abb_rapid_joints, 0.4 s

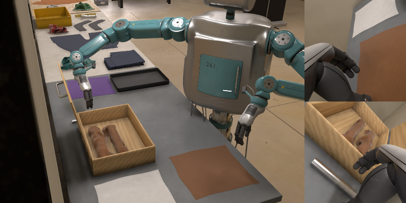R joints 59 83 -80 59 142 -64 -95, 376 -588 937, 1 0 -100, 64 77 1, 80, tips 15 -1 124, 21 94 125, 4 94 125. L joints 47 58 -57 137 36 -80 58, 400 197 992, 0 0 -100, -98 21 0, 48, tips 15 -16 125, 21 -78 125, 4 -79 126. Torso joints 372. Base. Camera 1498 376 1736, -77 -41 -48, -47 88 0
T_ROB_R: MoveAbsJ [59.2,83.3,-80.2,58.8,141.6,-63.7,-95.4], vmax, fine, tool0;
T_ROB_R: g_MoveTo 79.8;
T_ROB_R: Set_thumb [14.9,-0.7,124.4];
T_ROB_R: Set_index [21.1,94.0,125.3];
T_ROB_R: Set_middle [3.9,94.2,125.1];
T_ROB_L: MoveAbsJ [47.2,58.2,-57.5,137.2,35.9,-80.0,58.1], vmax, fine, tool0;
T_ROB_L: g_MoveTo 47.6;
T_ROB_L: Set_thumb [14.5,-15.8,124.7];
T_ROB_L: Set_index [21.1,-78.1,125.2];
T_ROB_L: Set_middle [3.8,-78.7,125.6];
Set_torso [371.9];
Set_base [0.0,0.0,0.0];

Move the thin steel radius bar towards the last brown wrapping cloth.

T_ROB_R: MoveAbsJ [58.5,81.6,-80.3,56.7,141.5,-63.9,-96.5], vmax, fine, tool0;
T_ROB_R: g_MoveTo 80.0;
T_ROB_R: Set_thumb [15.0,-0.9,124.4];
T_ROB_L: g_MoveTo 48.1;
T_ROB_L: Set_thumb [14.7,-16.1,124.7];
T_ROB_L: Set_index [21.0,-77.7,125.2];
T_ROB_L: Set_middle [3.8,-78.8,125.6];
